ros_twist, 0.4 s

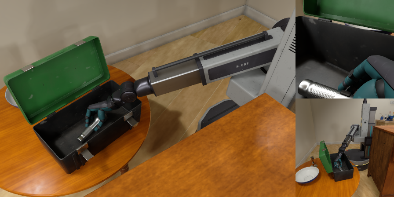R 372 718 29, -25 52 -82, 89 45 1, 27, tips 15 24 122, 22 67 123, 4 65 123, -11 62 119, -28 91 104. Camera -362 917 937, 58 -39 -71, -55 -83 1

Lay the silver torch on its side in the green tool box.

twist: {linear: {x: 0.000, y: 0.000, z: 0.000}, angular: {x: 0.00, y: 0.00, z: 0.00}}
gripper: {position: 0.044}
thumb: {thumb_x: 0.000, thumb_y: -0.014, thumb_z: 0.000}
index: {index_x: -0.002, index_y: 0.018, index_z: 0.000}
middle: {middle_x: 0.000, middle_y: 0.023, middle_z: -0.002}
ring: {ring_x: -0.005, ring_y: 0.040, ring_z: -0.001}
little: {little_x: 0.000, little_y: 0.011, little_z: -0.005}
